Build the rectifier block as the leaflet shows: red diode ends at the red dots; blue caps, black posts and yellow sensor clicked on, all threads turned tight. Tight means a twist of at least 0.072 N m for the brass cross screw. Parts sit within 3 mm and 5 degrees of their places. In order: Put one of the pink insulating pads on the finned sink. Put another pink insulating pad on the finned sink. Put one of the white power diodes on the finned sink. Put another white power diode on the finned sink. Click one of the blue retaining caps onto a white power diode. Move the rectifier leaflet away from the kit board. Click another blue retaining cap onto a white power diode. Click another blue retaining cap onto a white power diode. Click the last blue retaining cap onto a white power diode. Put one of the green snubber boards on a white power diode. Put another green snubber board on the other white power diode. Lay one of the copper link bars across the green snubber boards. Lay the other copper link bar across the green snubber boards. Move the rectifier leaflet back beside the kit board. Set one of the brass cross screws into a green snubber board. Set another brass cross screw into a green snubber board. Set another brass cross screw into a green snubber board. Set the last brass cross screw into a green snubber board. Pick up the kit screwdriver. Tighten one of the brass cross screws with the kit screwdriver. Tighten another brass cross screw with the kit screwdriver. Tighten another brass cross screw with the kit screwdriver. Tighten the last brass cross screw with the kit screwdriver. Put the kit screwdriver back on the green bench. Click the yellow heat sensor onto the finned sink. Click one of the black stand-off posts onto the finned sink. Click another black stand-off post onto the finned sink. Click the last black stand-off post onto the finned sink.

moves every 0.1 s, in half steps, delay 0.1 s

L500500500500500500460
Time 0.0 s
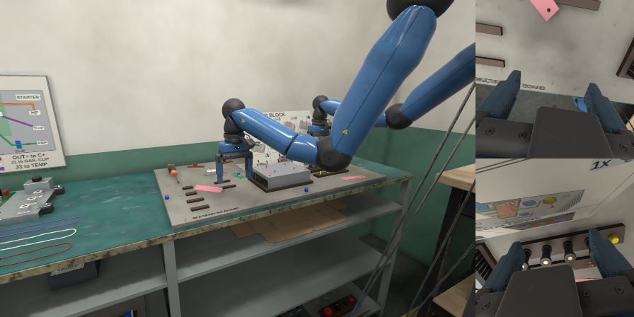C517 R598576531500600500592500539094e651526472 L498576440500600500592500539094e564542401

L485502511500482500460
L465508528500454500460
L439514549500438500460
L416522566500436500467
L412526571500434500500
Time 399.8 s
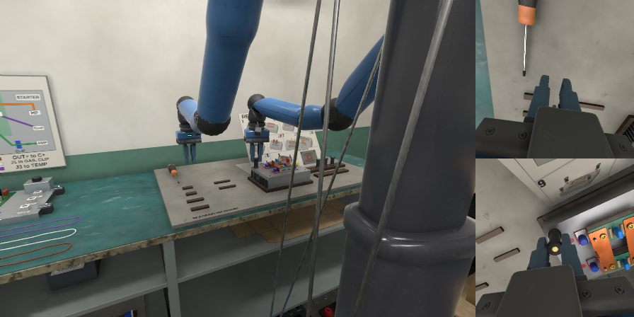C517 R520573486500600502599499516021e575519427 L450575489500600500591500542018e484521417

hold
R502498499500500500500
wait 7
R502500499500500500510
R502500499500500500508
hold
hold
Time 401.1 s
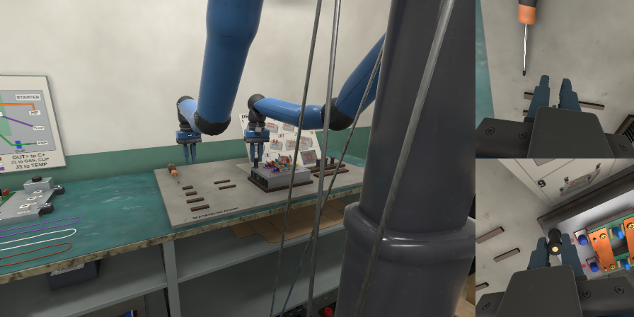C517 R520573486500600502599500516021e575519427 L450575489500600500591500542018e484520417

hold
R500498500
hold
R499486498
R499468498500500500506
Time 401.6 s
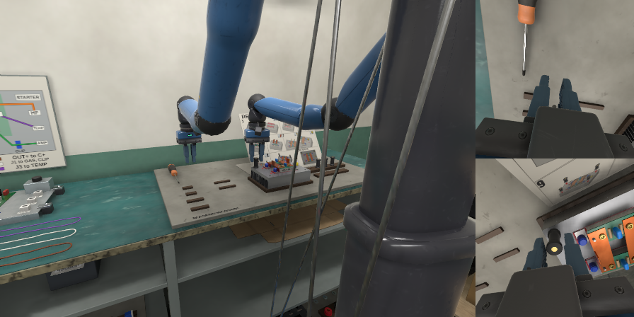C517 R521573486500600502599499516029e575519427 L450575489500600500591500542018e484520417

R525464510500506500500
R569472529500514500500
R602488542500520500500
R616500549498522501500
R622508551497522499500
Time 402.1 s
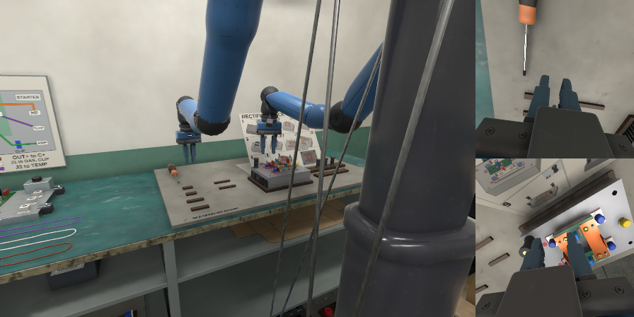C517 R536566493500600502600500505035e581521428 L450575489500600500591500542018e484520417

R622510551499520498500
R621512549500520500500
R619512550500520500500
R619512550500522500500
R619512550499522498500
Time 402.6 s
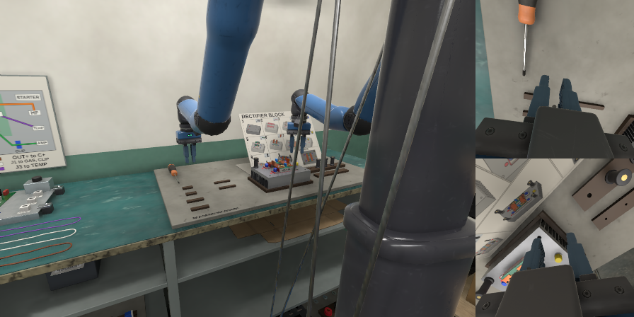C517 R570570506500600501599500485035e595524431 L450575489500600500591500542018e484520417

R610516545499520498500
R597518540500520500500
R569524529500518500500
R538528515502512499500
R513524505501506497500
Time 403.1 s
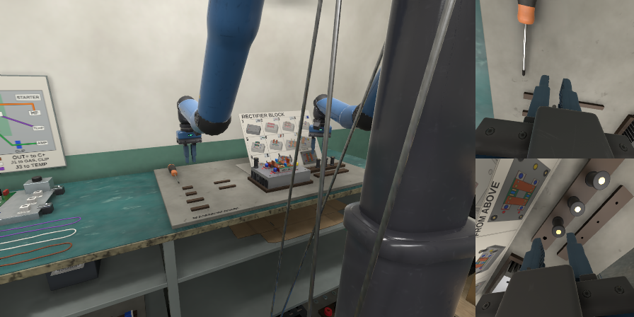C517 R596575517499600500594501467035e605521437 L451575489500600500591500542018e484520417

R504510500
hold
hold
hold
hold
hold
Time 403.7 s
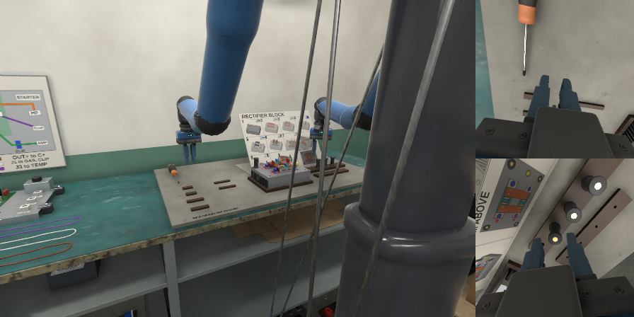C517 R597578517500600500594500465035e605521438 L450575489500600500591500542018e484520417

R499500498
hold
hold
hold
R500508500
R499518498
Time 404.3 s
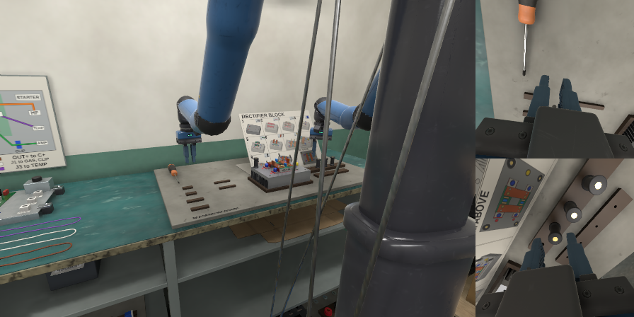C517 R597578517500600500594500465035e605521438 L450575489500600500591500542018e484520417

R499524498
R500524500
R500518500
R500510500
hold
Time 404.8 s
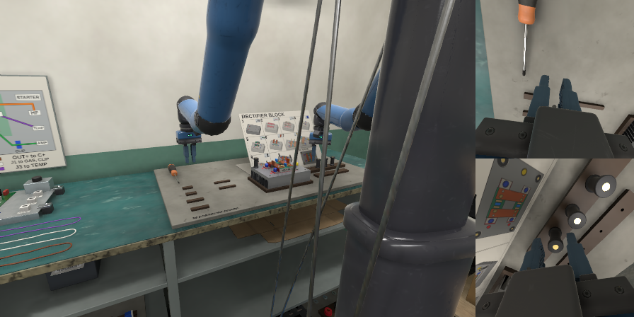C517 R596583517500600500594500465035e605521438 L450575489500600500591500542018e484520417

R502502499
hold
hold
R500498500501500502476
hold
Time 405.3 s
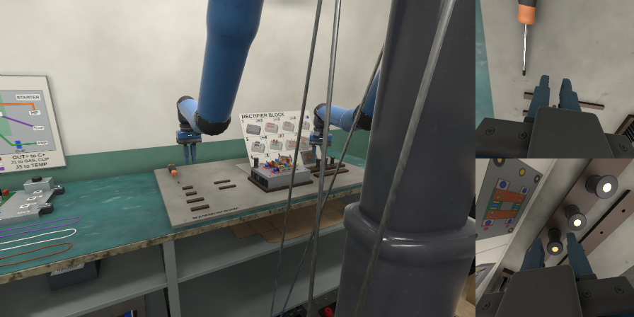C517 R597584517500600500594500465035e605521437 L450575489500600500591500542018e484520417

hold
hold
hold
hold
R500496500
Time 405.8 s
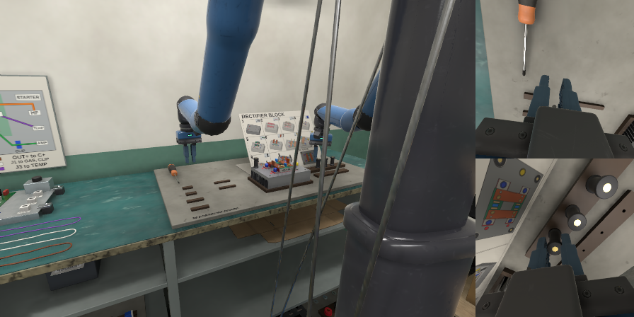C517 R597584517500600500594500465021e606521437 L450575489500600500591500542018e484520417

R500482500
R492464497
R460450486499492498500
R422444475499484498500
R393448466500480500500
